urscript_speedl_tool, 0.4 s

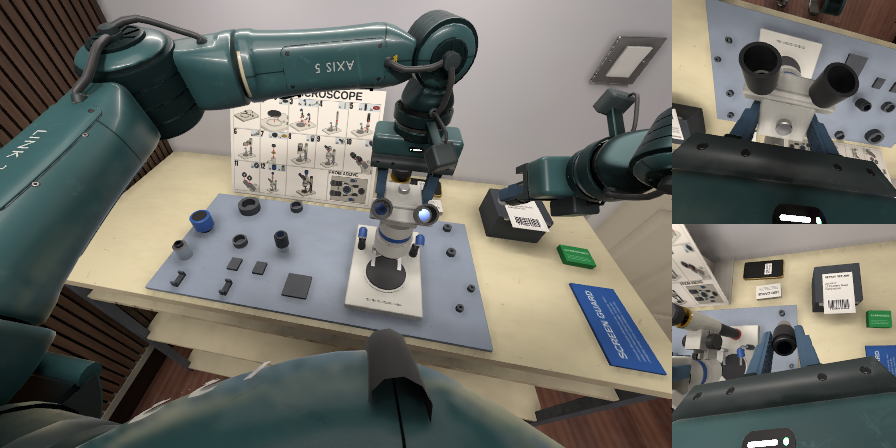R 300 268 327, 1 77 64, 100 0 -1, 30. L 107 275 318, 0 100 0, -98 0 20, 58. Base. Head 10 46. Camera 1344, 0 72 70, 100 0 0

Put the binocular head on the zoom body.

speedl(in_tool([0.000, 0.000, 0.000, 0.00, 0.00, 0.00]), a=5) # right
rq_move(255) # right
speedl(in_tool([0.000, 0.000, 0.002, 0.00, 0.00, 0.00]), a=5) # left
rq_move(79) # left
set_base([0.000, 0.000, 0.000])
set_head([0.00, 0.00])
